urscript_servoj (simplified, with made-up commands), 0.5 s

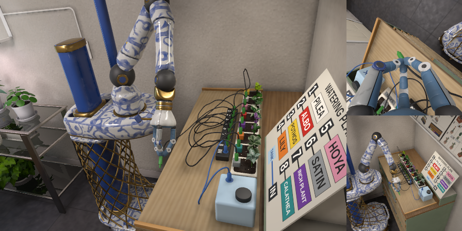R joints -27 32 -67 138 19 12 -142, 319 -283 118, 0 -50 -86, -4 86 -50, 0, tips 0 -7 144, 6 1 147, -7 2 148. Torso joints 582. Base. Camera 619 -920 661, -31 81 -50, 95 29 -11
servoj([-0.4790, 0.5657, -1.1677, 2.4034, 0.3370, 0.2096, -2.4747])
rq_move(255)
set_thumb([0.000, -0.007, 0.144])
set_index([0.006, 0.001, 0.147])
set_middle([-0.007, 0.002, 0.148])
set_torso([0.582])
set_base([0.000, 0.000, 0.0000])

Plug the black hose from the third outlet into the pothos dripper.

servoj([-0.4367, 0.4985, -1.1543, 2.3961, 0.3189, 0.2348, -2.5086])
rq_move(254)
set_thumb([0.000, -0.005, 0.144])
set_index([-0.003, -0.002, 0.142])
set_middle([0.004, -0.002, 0.142])
set_base([0.000, 0.000, 0.0001])
